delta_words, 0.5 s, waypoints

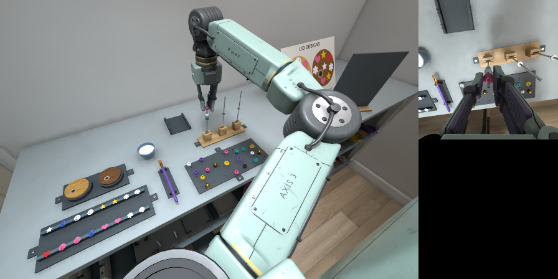R -9 346 522, 0 100 1, 95 0 31, 17. Base. Head -28 45. Camera 524, 0 71 71, 100 0 0

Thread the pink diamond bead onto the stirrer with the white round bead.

R down 15 tipaway 0 close 6 B500500500
